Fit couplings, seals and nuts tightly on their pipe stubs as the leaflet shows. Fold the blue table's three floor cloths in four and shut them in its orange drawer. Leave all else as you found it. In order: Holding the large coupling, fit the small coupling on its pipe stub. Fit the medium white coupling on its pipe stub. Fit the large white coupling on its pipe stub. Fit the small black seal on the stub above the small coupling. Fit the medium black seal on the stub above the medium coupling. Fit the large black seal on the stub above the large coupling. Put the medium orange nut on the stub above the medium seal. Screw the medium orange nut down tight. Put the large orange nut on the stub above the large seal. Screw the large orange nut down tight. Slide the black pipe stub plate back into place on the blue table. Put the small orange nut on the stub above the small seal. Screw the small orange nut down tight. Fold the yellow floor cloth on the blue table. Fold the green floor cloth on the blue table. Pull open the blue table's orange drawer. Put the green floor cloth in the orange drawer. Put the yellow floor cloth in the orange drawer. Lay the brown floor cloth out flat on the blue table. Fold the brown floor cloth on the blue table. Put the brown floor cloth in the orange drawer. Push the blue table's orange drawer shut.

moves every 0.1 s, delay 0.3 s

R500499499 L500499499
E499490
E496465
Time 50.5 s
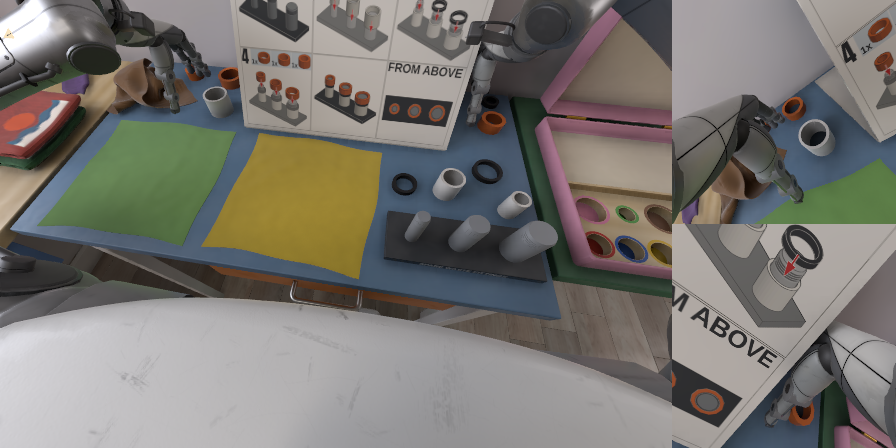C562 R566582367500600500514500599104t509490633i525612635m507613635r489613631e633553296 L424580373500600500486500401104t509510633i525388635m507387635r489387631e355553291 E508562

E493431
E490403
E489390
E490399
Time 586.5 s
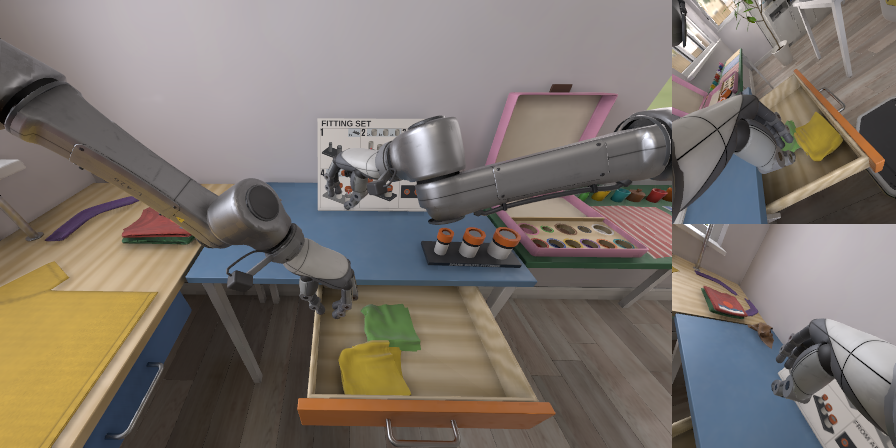C538 R503570366478594527440466572028t515529634i526573635m506573636r489544571e614517309 L496599316500600500400500500012t516463634i525435635m507435635r489457572e406493309 E500538

R482506506498498498500 L463491525501489497500t499508499i500492500m500492500
R483506506498498498500 L464490525501489497500t499505500
R483507506499498498500 L463491526501489497500
R482507506499499498500 L463490526501489497500
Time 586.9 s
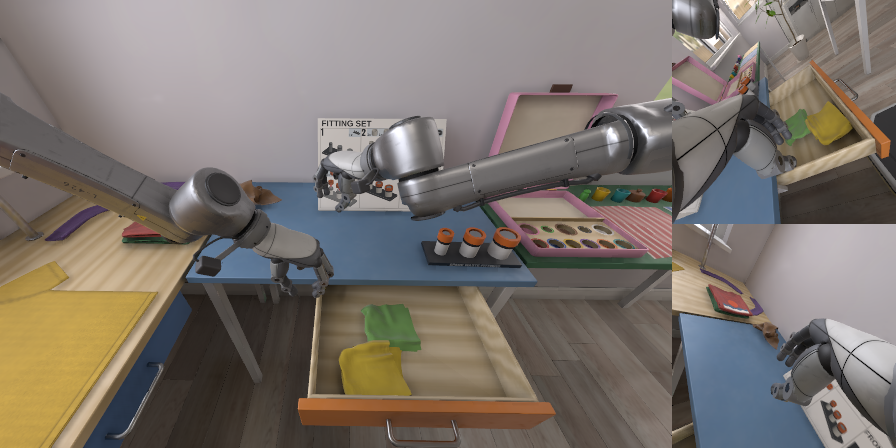C538 R496573368480595523437470572037t514524634i526578635m506577635r489544571e607516314 L483596326505600502401505486031t515472634i525426635m507426635r489457572e390495300 E500538

R482507506498498498500e478497510 L463491524500489497500
R483506506498498498500e478496509 L463491523501488497500
R483505506498498499500e478498509 L462491521502489497500e475516478
R483507506498499498500 L461491519502489497500e473522477
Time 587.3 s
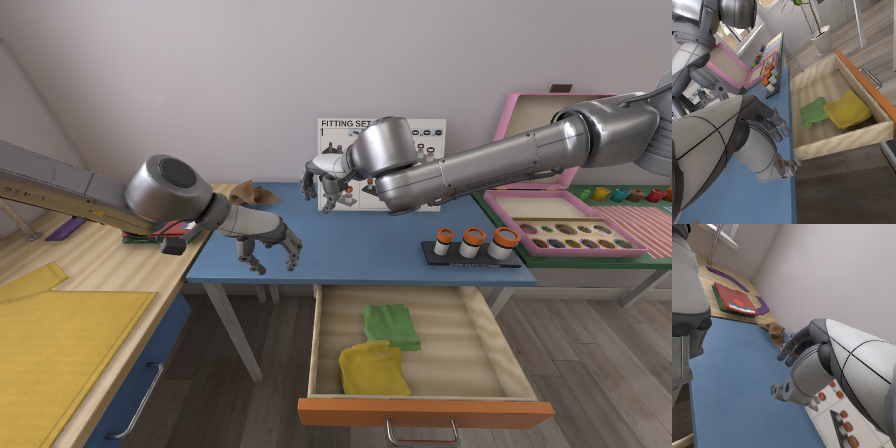C538 R488576371482596520434473571037t514524634i526578635m506577635r489544571e598516319 L467592337510599504405510471040t514478634i525421635m507421635r489457572e377499289 E500538

R482507506499498498500 L459492517502489497500e474524475
R482506505499498498500 L458492515503489497500e477524475
R483506505498498499500 L458491514503489497500e478524474
R484506506498499499500 L458491513503489497500e481522475
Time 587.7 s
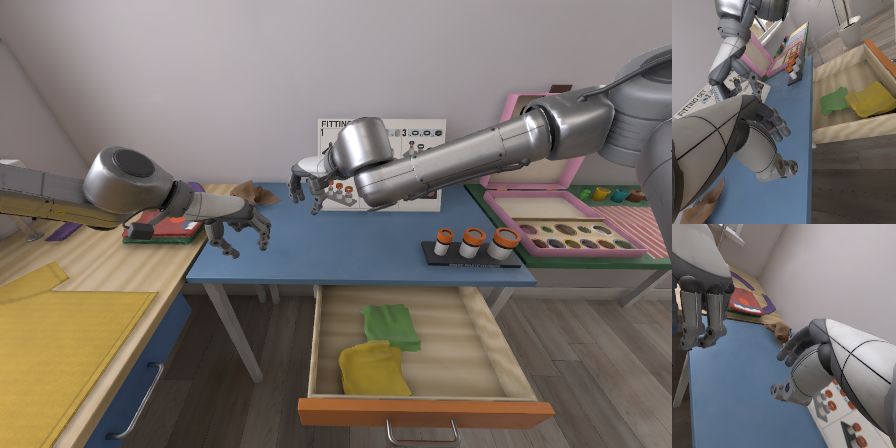C538 R481580374485598516432478570037t514524634i526578635m506577635r489544571e589515322 L451589346514599507412516456040t514477634i525421635m507421635r489457572e366505279 E500538

R484507506499498498500 L458492513502489497500e486517478
R483506506499498498500 L458492513503489497500
R483506506498498498500 L458492513503489497500
R484505505 L458492512503489498500
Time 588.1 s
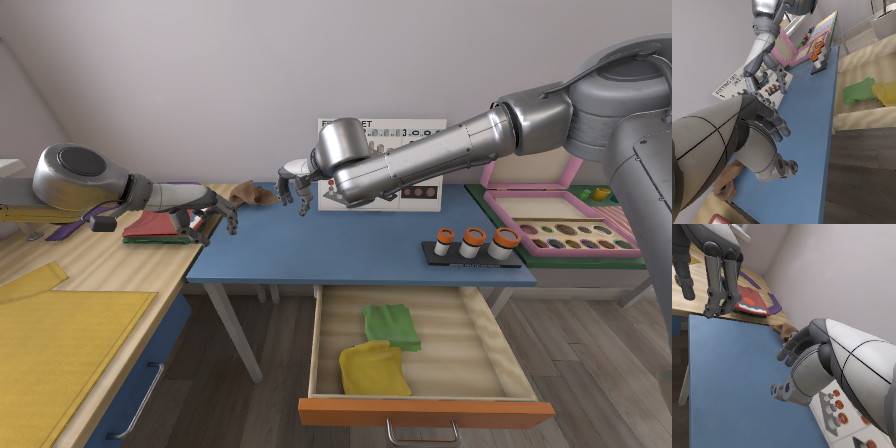C538 R474583376487598512429482568037t514524634i526578635m506577635r489544571e580514325 L433586353517598514421522443040t514477634i525421635m507421635r489457572e357515267 E500538

R490503503499499499500 L458492512503490498500
L458492512503490497500
L458492512503489497500
L461492512503489497500
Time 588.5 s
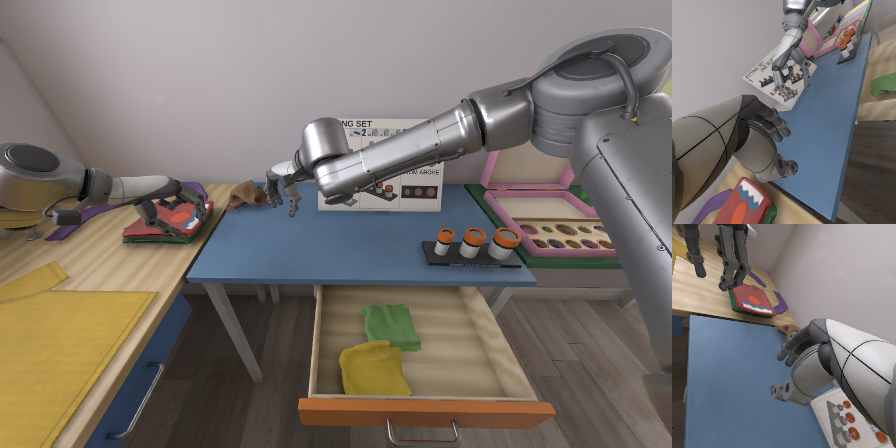C538 R466586379490599509427486567037t514524634i526578635m506577635r489544571e571514327 L415583359519596520432528432040t514477634i525421635m507421635r489457572e353519258 E500538

L476495507502493498500
L492497502
hold
hold
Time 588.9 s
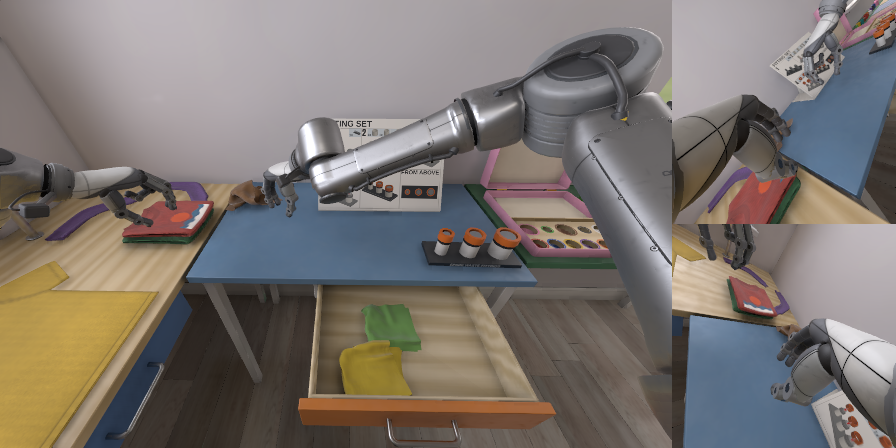C538 R465586379490599509426487566037t514524634i526578635m506577635r489544571e569514327 L397580365520594527444534424040t514477634i525421635m507421635r489457572e351521252 E500538

hold
L501499499
R502499499
R503500499
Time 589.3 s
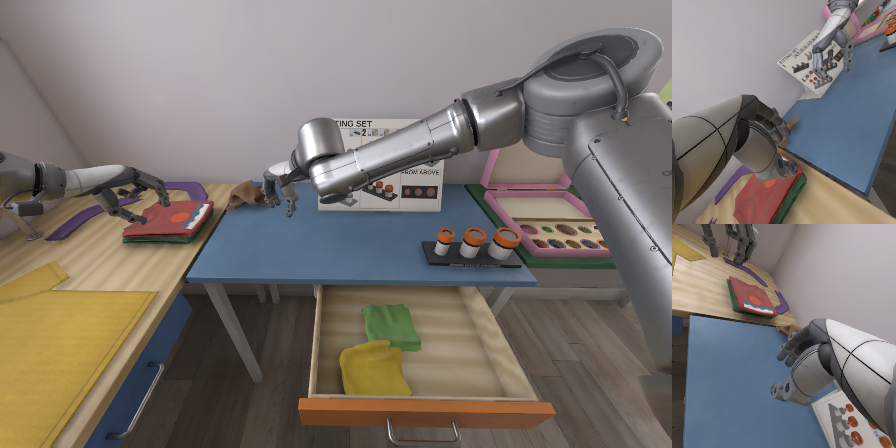C538 R465586379490599509426487566037t514524634i526578635m506577635r489544571e569514327 L395579366520594528446534423040t514477634i525421635m507421635r489457572e351521252 E500538

hold
hold
hold
B502500500
B510500500
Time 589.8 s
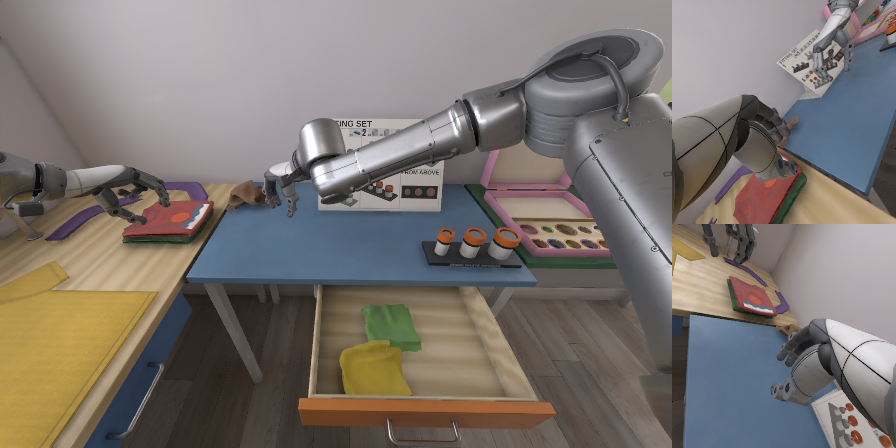C538 R466587379490599509426487566037t514524634i526578635m506577635r489544571e570514327 L395579366520594528446534423040t514477634i525421635m507421635r489457572e351521252 E500538

B520500500
B531500500
B540500500
B547500500
B551500500
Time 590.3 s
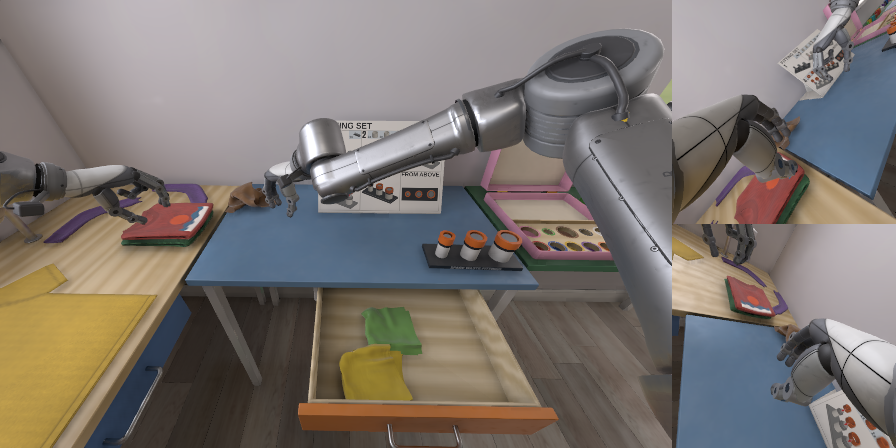C538 R466586380490599509426486566037t514524634i526578635m506577635r489544571e570514329 L395579366520594528446535423040t514477634i525421635m507421635r489457572e351522253 E500538

B554500500
B554500501
B552500501
B547500500
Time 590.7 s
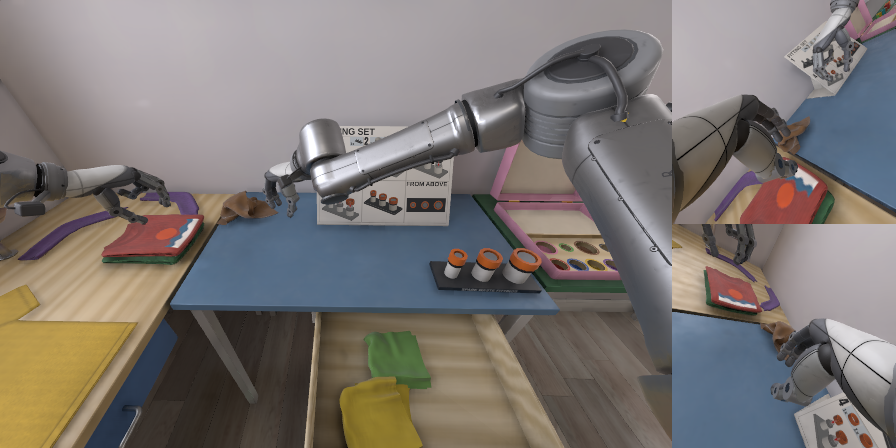C538 R466587380490599509426487566037t514524634i526578635m506577635r489544571e570514327 L395579366520594528446534423040t514477634i525421635m507421635r489457572e351521252 E500538

B540500500
B531500500
B521500500
B510500500
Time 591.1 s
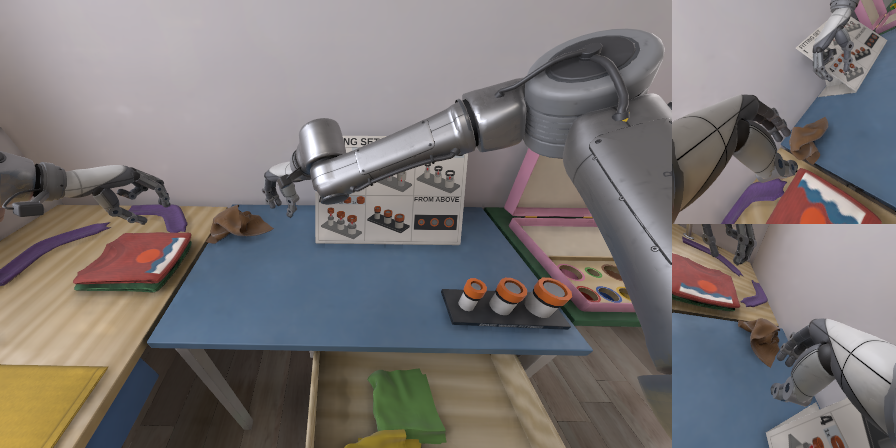C538 R466587379490599509426487566037t514524634i526578635m506577635r489544571e570514326 L395579366520594528446534423040t514477634i525421635m507421635r489457572e351521251 E500538

hold
hold
hold
hold
